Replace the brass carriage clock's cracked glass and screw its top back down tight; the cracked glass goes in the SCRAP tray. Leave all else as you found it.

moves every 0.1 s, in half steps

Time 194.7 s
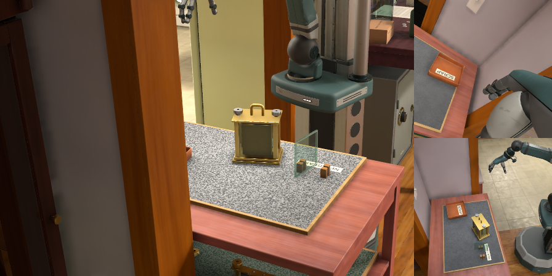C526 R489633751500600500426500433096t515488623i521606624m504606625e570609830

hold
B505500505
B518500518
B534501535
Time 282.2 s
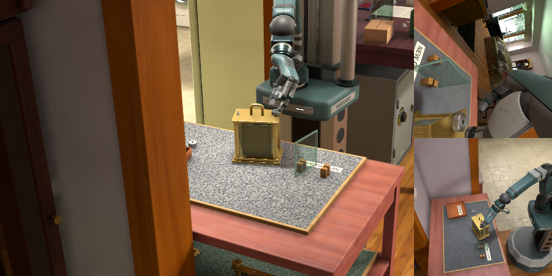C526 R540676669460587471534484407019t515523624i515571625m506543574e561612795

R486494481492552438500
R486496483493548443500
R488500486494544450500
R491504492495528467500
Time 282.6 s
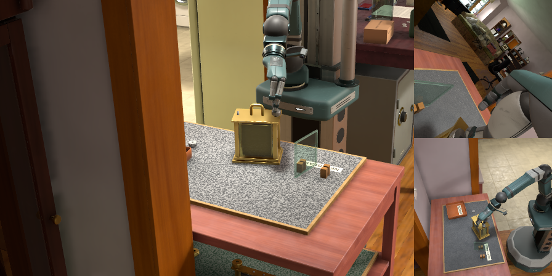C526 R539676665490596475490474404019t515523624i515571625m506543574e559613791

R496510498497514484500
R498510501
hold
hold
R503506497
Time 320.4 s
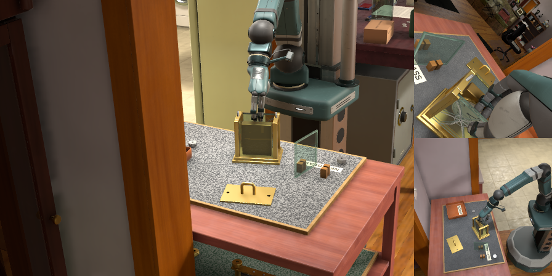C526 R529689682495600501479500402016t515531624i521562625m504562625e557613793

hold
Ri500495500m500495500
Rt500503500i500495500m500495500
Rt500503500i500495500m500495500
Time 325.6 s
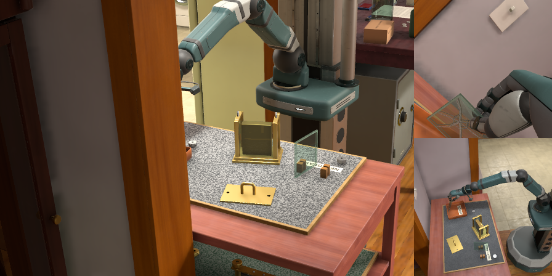C526 R445689666467588467450454427000t515538624i520552625m505552625e527632773

R495528494
R495522494t502515494i500492497
R497512497
hold
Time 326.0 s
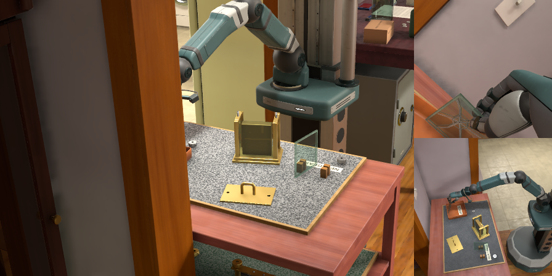C526 R444693665467588467450454427000t515539623i521553625m505553625e526634771

hold
hold
R500508503t501507498i500495499m500497499
R501514507500500500500t500500501i500499500m500499500
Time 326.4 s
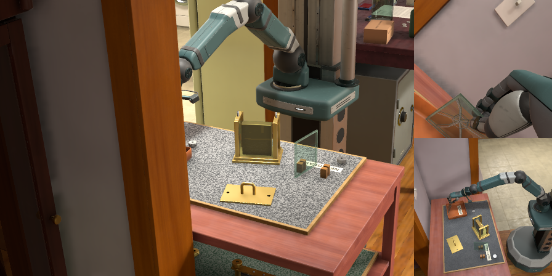C526 R444694665466588467450453427000t515538624i521553625m505553626e526634771

R506522513t500498500i500502500m500502500
R510528518t500497499i500505499m500504499
R513532521t501491499i500513500m500513499
R514534522t501481500i500518500m500519499
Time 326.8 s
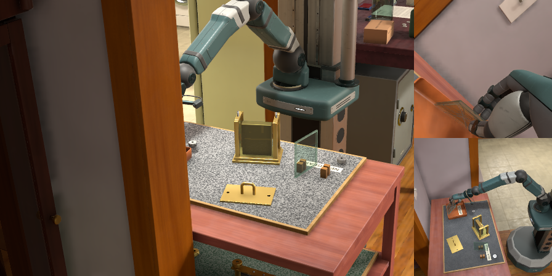C526 R446699668466588467450454427010t515533623i521558625m505559625e527633773

R515538521500500500500t500482500m500514500
R514540519t500486499m500506500
R513538518t500492499
R512534516t500496500
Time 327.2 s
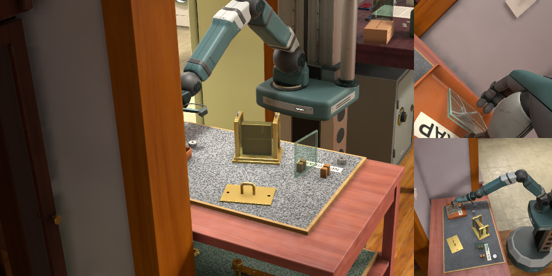C526 R449707672466588467450453427044t515514623i521572625m505572625e527632773

R510526515t500499501
R509518513t500505501
R509506513t500508501
R510496515t500506501
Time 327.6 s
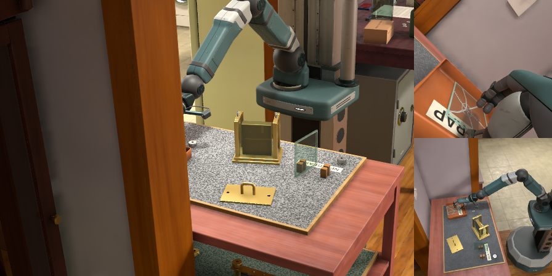C526 R452711676466588467450454427037t515520624i521572625m505572625e528631774

R509478513
R506462510
R502456506
R503456503t500499500
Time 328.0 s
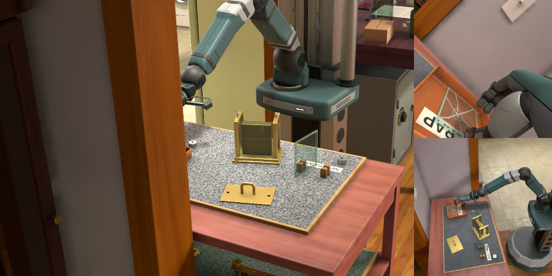C526 R453704678466588467450454427035t515522625i521572625m505572625e531627778

R501470502
hold
hold
hold
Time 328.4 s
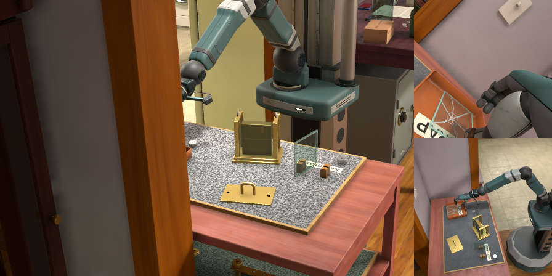C526 R453700678466588467450454427036t515521625i521572625m505572625e532626779

R510478497501498502500t500505500i500497501m500496501
R526458493504492505500
R558446484510484512500i500495500m500496500
R590448475514474517500t500504499
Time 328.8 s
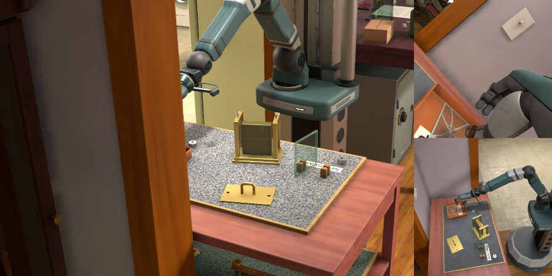C526 R459693676464588468457454422028t515525625i521569626m505569626e536623781

R610452471518468521500t500501500i500498500
R620458471518466524500
R623464468517464525500
R627468467517462525500
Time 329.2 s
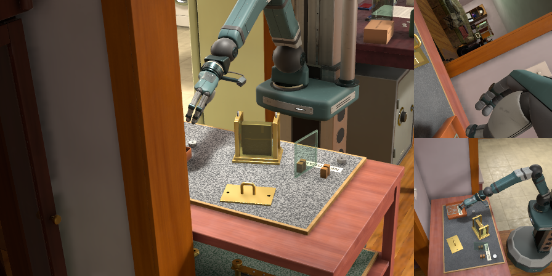C526 R486683669456584469490461408026t515526624i521567626m505568625e546617785

R629472466517462525500
R630474467515460527500
R632478466514460528500
R633482467511460528500
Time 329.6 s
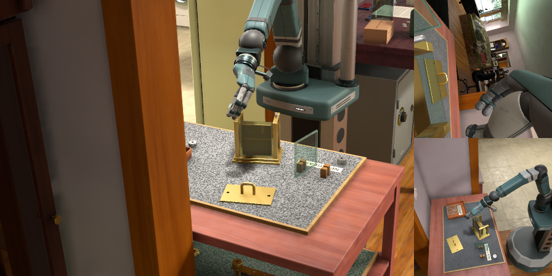C526 R513677662449578464524473407026t515526625i521567626m505568625e554615788

R630486467509460529500
R631490469509458529500
R633498467509458529500
R631506469506460529500
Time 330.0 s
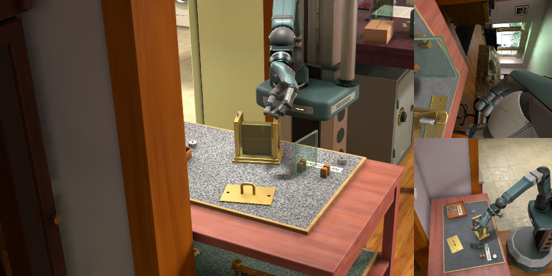C526 R540676655445569453556488418026t515526625i521567626m505568625e560615787

R623520471505462527500
R608532475502466524500
R576542484502476517500
R542542493499488508500
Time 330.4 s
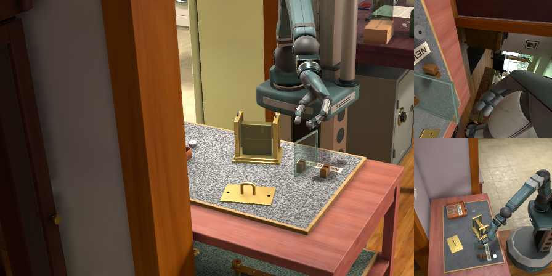C526 R558682650445561443572500431026t515526625i521567626m505568625e564617782

R519526497
hold
hold
hold
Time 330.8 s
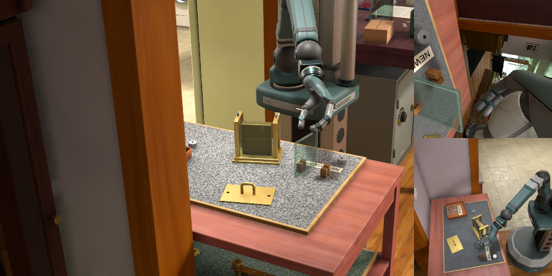C526 R560684650446561442573500432026t515526625i521567626m505568625e565617781

R500520503
R497540505502500499500
R497546503
R498538501
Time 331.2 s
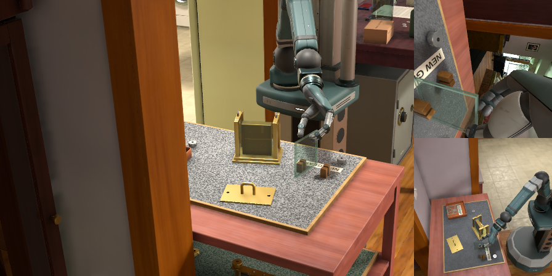C526 R560692650446561442573500431026t515526625i521567626m505568625e565618779

R500522500500500500500
hold
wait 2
Rt500505500i500494500m499495500
hold
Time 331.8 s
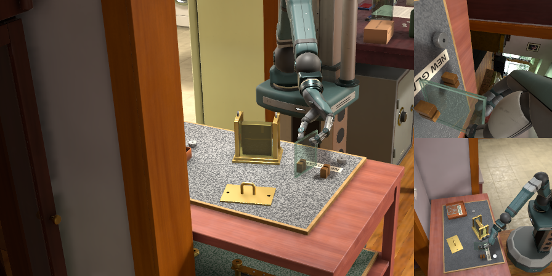C526 R560694650446561442573500431023t516527625i521566626m504566625e565619777

Rt500505500i500493500m500495500
Rt500505500i500493500m500495500
Rt499505500i500493500m500495500
Rt499505500i500493500m500495500
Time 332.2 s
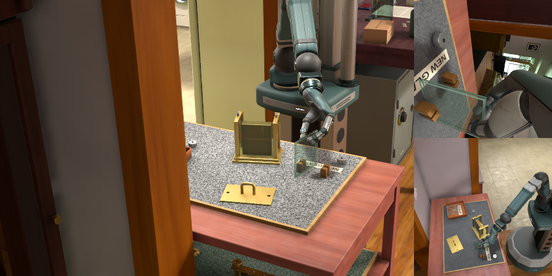C526 R560694650446561442573500431009t515534625i521557626m504560626e565619777

Rt500505500i500494499m500494500
Rt500505500m500494500
R498490501t500500499m500494499
R498474501t501506498i500494498m500499499
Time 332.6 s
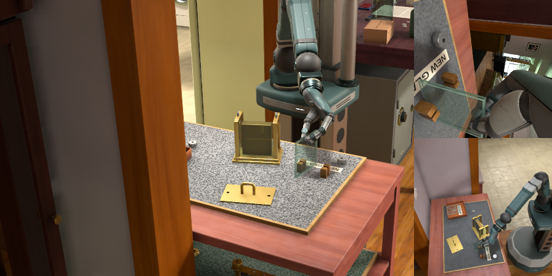C526 R560694650446561442573500431001t515537625i521553626m504554626e565619778

R500462500t501513495i499491497m500499498
R501460502t501518494i499489496m501498498
R500468500
R498484501i499488495m500496498
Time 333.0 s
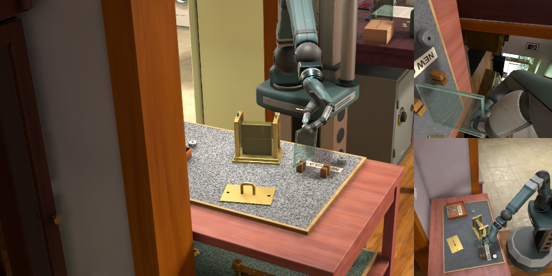C526 R560686650446561442573500432000t515539624i521552626m505554625e565617781

hold
R500500500t502515495
hold
R498488501
